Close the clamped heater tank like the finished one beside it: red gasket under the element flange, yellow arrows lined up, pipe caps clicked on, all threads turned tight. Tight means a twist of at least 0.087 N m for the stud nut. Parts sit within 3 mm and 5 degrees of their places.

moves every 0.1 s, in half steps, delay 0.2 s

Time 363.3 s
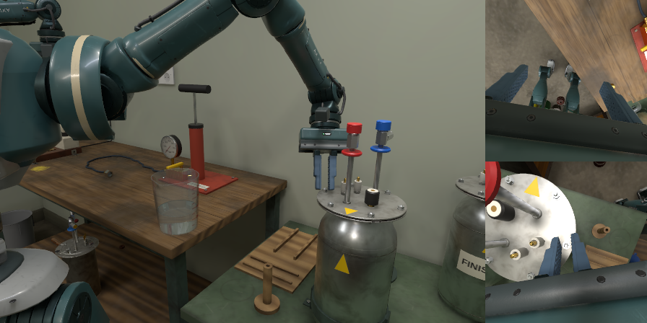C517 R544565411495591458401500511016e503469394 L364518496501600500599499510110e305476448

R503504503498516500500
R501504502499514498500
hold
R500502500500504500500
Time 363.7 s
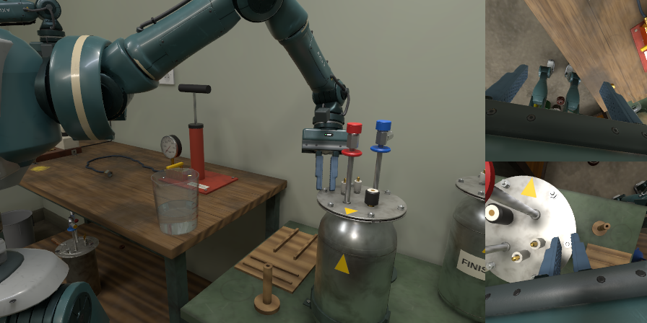C517 R544566412491590458402500520016e504471395 L364518496501600500599499510110e305476448

hold
R500502500500500500484
hold
hold
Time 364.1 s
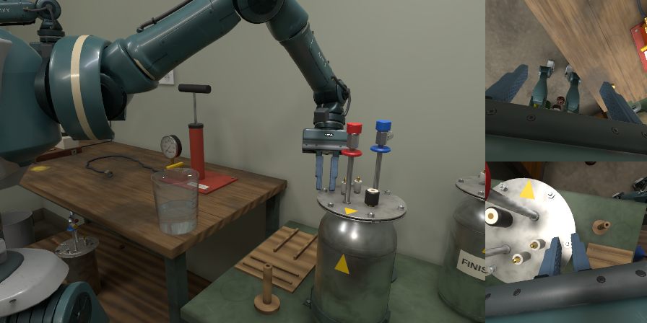C517 R544566412490590458403500524016e504472395 L364518496501600500599499510110e305476448

hold
hold
hold
R502502500500508500500
R500504500500524500500
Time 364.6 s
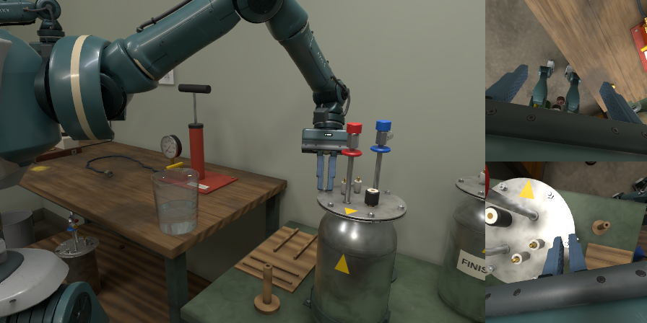C517 R544566412490590458403500523009e504471395 L364518496501600500599499510110e305476448

R500504500500536498500
R500504500500540498500
R498504500500540498500
R498504500500540498500
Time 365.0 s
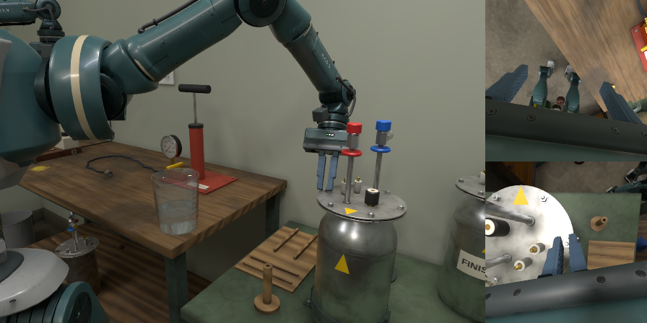C517 R544566412483591461409500541010e505473395 L364518496501600500599499510110e305476448

R498504500498538500500
R498506500498536500500
R498506500498526500500
R498506500500512500500e500500506
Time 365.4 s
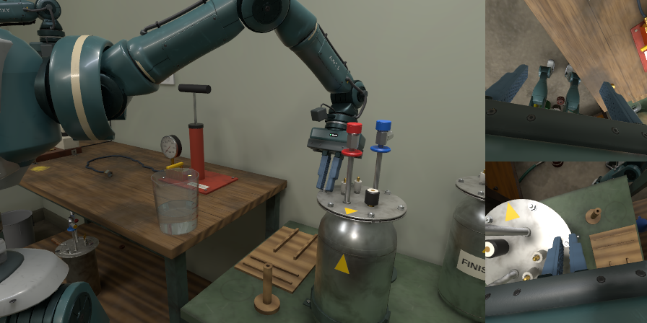C517 R544566412473591468424500565010e506475395 L364518496501600500599499510110e305476448

R498506500500504500500
hold
hold
R498504500500500500510
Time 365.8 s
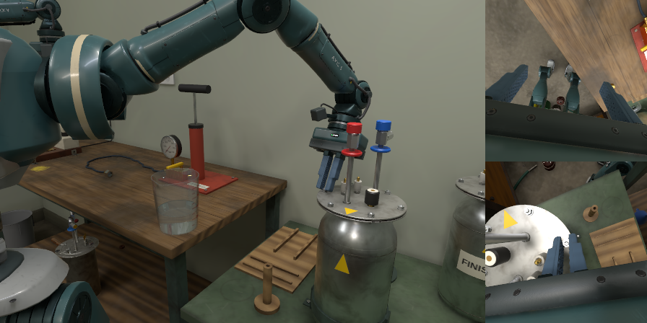C517 R544566412470591470430500571010e507476396 L364518496501600500599499510110e305475448

R498500500500500500507
R498486501e497496487
R499468506500498500500e497494481
R498454524500494500500
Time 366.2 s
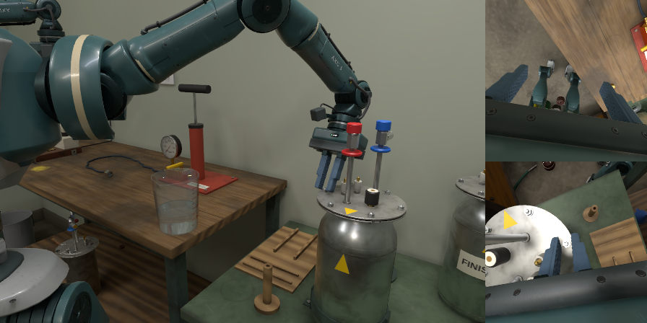C517 R544566412470591470430500571017e506475396 L364518496501600500599499510110e305476448

R495450546500488500510
R493452568500486500500
R491458584500486500524
R490462590500486500500e503510544
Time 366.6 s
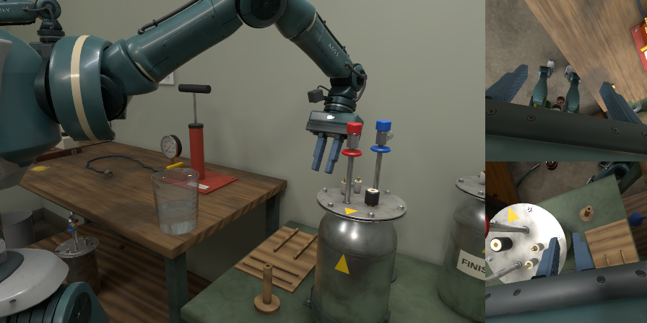C517 R543556419472591468425500567026e505473394 L364518496501600500599499510110e305476448

R489464592500486500528e503512552
R489464592500486500500e501514556
R489464592500486500516e497516561
R490464590500486500500e491516570
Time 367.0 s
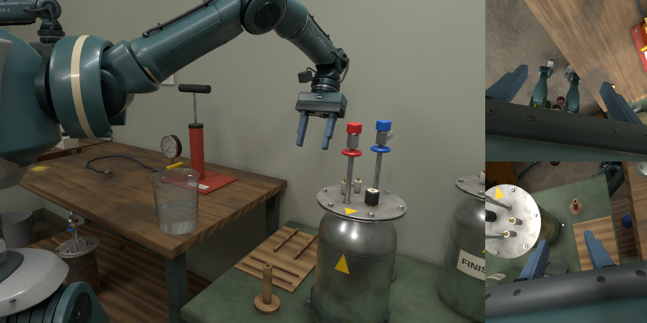C517 R540547439476591465419501558058e505475403 L364518496501600500599499510110e305476448

R491464586500486500500e484514574
R493470570502488500500e482510565
R493480552502492500500
R497490528
